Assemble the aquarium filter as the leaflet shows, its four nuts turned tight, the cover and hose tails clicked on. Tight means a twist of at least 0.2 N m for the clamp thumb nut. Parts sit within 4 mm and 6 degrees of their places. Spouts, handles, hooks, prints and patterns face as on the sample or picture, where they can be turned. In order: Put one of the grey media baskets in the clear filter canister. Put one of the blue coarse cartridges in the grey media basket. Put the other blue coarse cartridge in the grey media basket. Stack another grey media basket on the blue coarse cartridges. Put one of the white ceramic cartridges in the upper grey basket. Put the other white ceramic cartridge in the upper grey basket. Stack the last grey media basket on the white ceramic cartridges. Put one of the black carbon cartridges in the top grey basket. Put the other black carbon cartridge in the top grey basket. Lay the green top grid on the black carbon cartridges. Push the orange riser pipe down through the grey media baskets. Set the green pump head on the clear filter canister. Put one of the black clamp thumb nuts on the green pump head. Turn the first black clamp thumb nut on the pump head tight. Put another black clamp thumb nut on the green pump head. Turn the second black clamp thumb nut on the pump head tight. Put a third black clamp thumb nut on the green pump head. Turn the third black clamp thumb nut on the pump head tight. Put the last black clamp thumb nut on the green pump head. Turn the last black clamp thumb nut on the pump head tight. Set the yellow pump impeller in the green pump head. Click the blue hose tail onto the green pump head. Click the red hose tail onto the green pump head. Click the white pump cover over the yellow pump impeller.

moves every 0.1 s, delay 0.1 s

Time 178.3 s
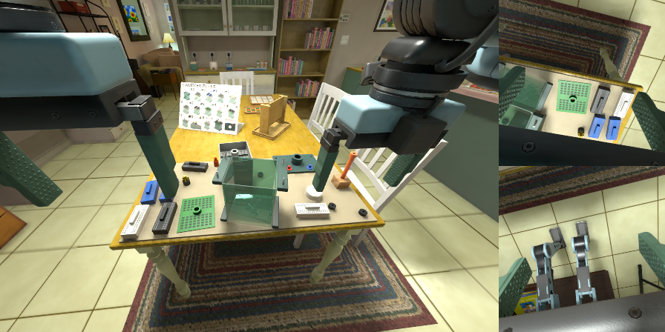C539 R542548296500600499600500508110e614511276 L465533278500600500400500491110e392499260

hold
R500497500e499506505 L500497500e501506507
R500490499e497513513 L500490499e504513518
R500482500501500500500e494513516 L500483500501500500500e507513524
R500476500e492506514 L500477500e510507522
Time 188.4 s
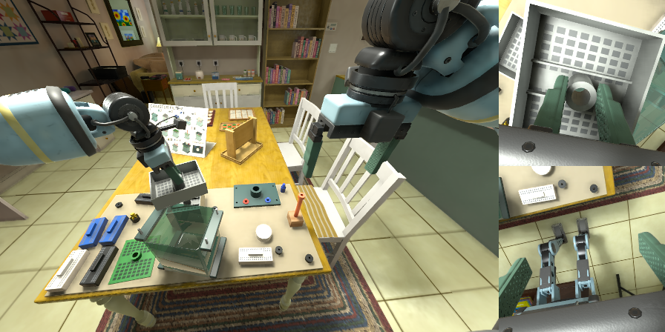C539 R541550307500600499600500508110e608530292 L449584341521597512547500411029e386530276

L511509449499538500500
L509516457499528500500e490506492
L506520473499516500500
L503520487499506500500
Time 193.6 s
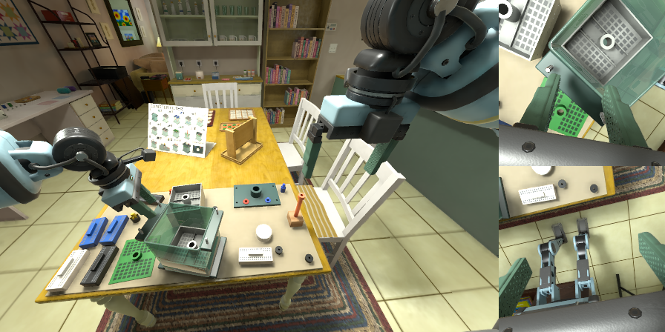C539 R541551307500600499600500509110e608530292 L434595321524597510539500408044e369537258

L448497512501449499500e487499476
L448500511502450500500e490500480
L446504511502450500500e493500485
L446507511501449500500
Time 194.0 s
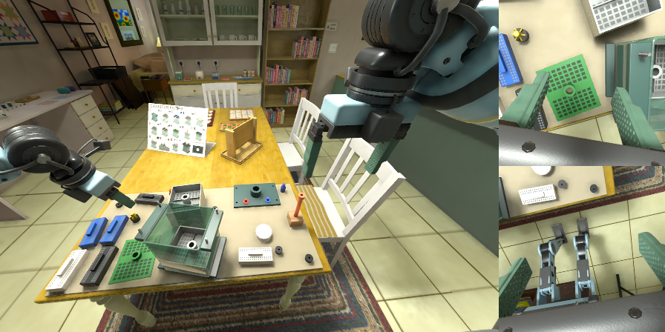C539 R541550307500600499600500508110e608530292 L411593327511596525592500461064e363537248

L447511510501449500500
L448512509502450501500
L449516507502450501500
L451519506501450501500e505503512
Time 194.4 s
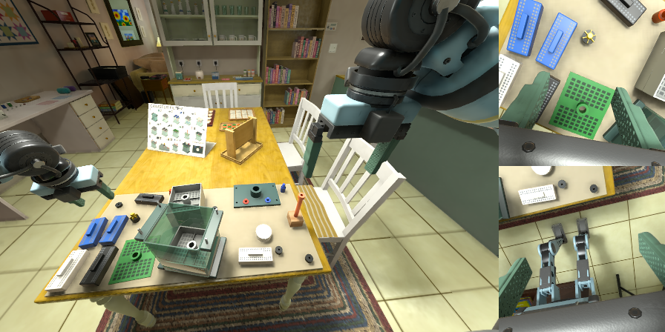C539 R541550307500600499600500508110e608530292 L385598332488596527590499544064e362538245

L453524506501450502500e508502517
L457528505501450502500
L460534503501450502500
L464540502501451502500
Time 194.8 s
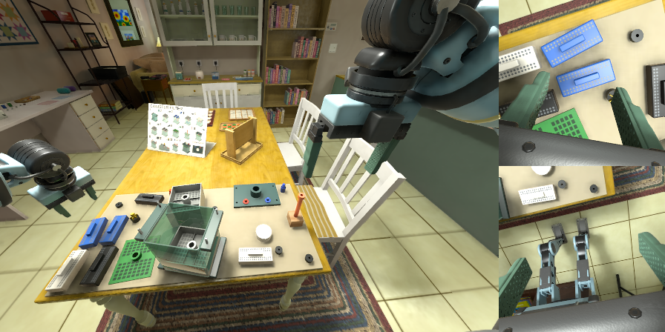C539 R541550307500600499600500508110e608530292 L365609334471595511534499594064e365540252

L471548502500458502500
L479554502500468502500
L489547501500481501500
L496534500501492500500
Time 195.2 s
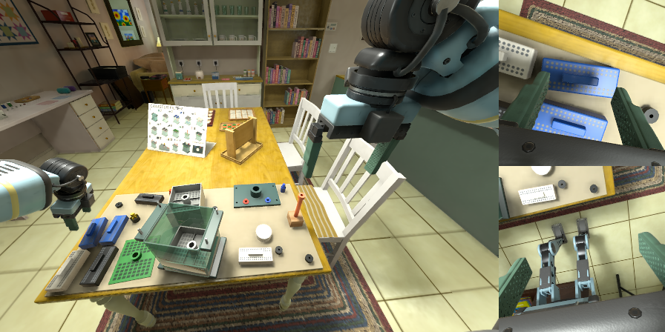C539 R541550307500600499600500508110e608530292 L354627335467594494482500598064e373551265

L499518500
hold
hold
L501500500
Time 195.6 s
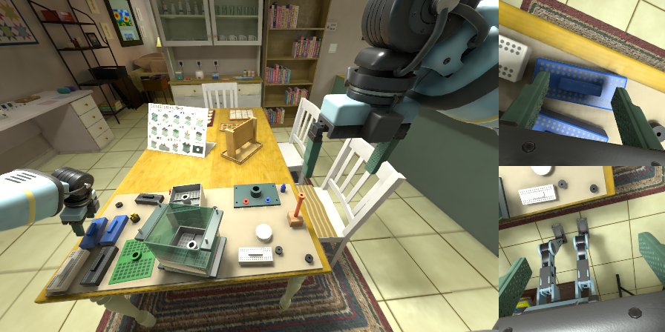C539 R541550307500600499600500508110e608530292 L352637336468594493474499597064e376556268

L501501500
L500508501
L500515501499501501500
L501516501
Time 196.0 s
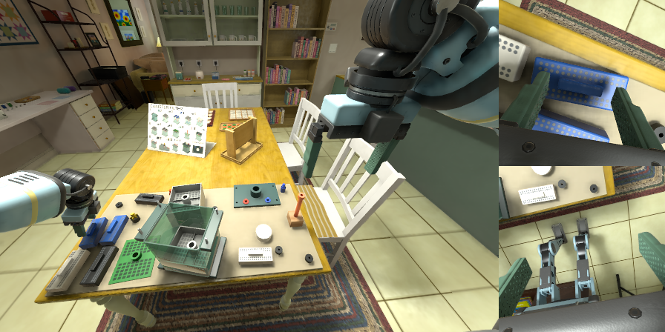C539 R541550307500600499600500508110e608530292 L353639336468594493475499597064e376557268

L501513501
L500508500
hold
hold
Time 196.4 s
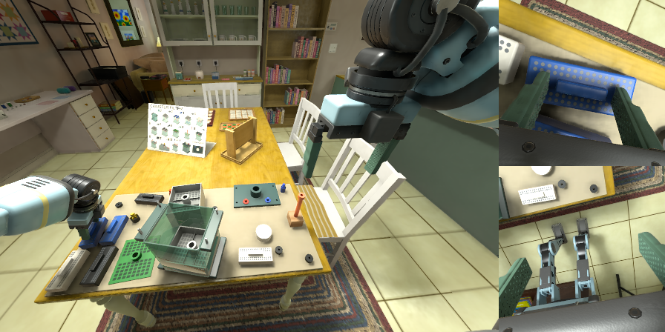C539 R541550307500600499600500508110e608530292 L353644336467594492476499597064e379560269

L500500500500500500460
L500500500500500500460
L500500500500500500460
L500500500500500500460
L500500500500500500490
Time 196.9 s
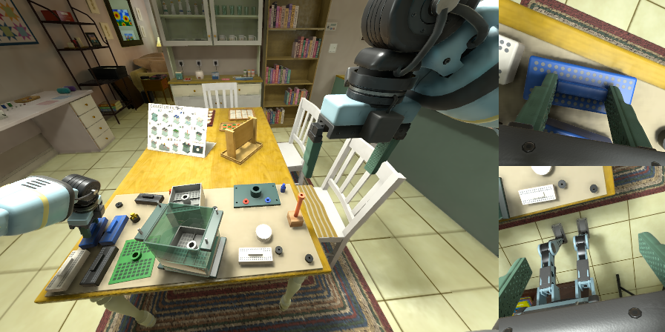C539 R541550307500600499600500508110e608530292 L353644336467594492476499597049e379560269

L500500500500500500490
L500500500500500500490
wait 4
L501488500
L504474500500502500500e491480494
L513460499500510499500
L523452497500518499500
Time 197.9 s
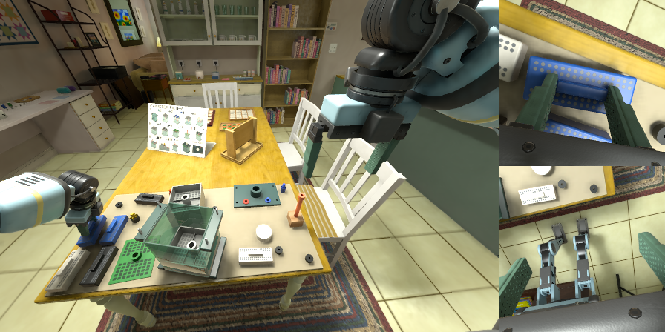C539 R541550307500600499600500508110e608530292 L354638336467594493477499597049e377556268

L531451497500530500500
L538454497500541500500
L541460496499547500500
L543463496499549500500e487485476
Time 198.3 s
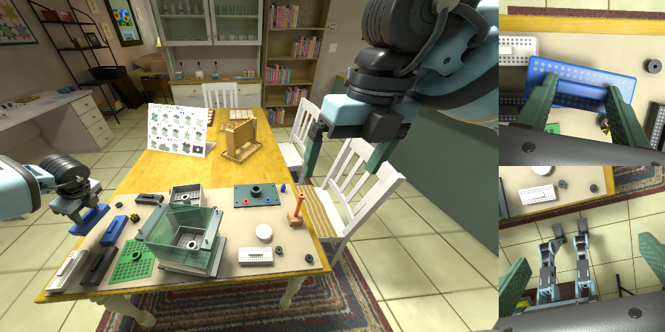C539 R541550307500600499600500508110e608530292 L366618334467594508520499598049e367544257

L545466496499550500500e490485479
L547468496500550499500
L548471495500550499500
L549471494500550500500
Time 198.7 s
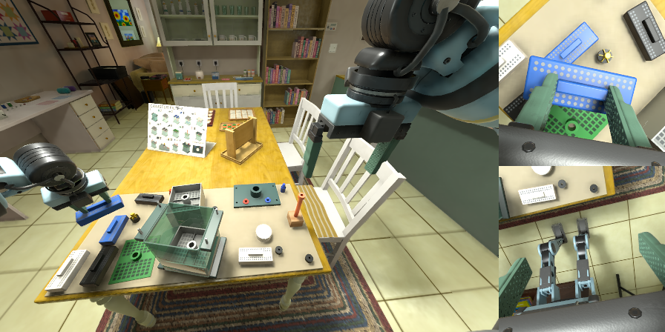C539 R541550307500600499600500508110e608530292 L386602332480594528581500558049e363538247

L551473493499550500500
L552475492499550499500e501490500
L553476491500550499500
L554477490500550500500
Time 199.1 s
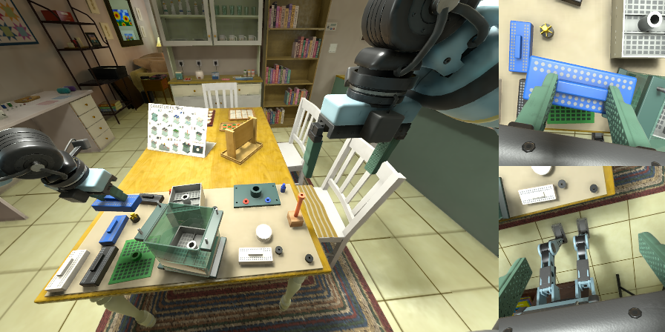C539 R541550307500600499600500508110e608530292 L408591328505594534599500487049e362536245

L553480489499550500500
L553483488499550499500
L554485488500550499500
L556489487500550499500e521494532
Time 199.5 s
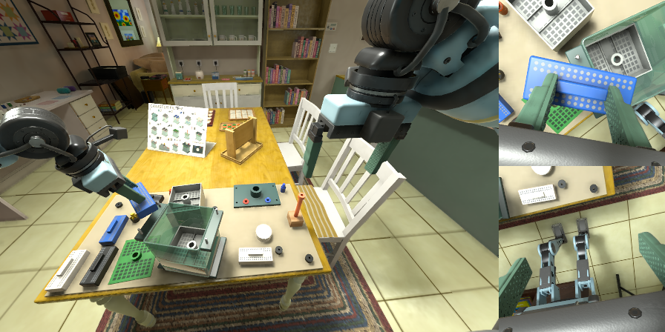C539 R541550307500600499600500508110e608530292 L431581323527594521563500422049e366533252

L558497486500545500500e526493535
L559507485500540500500e530498537
L546521489500528499500
L528534494500515499500
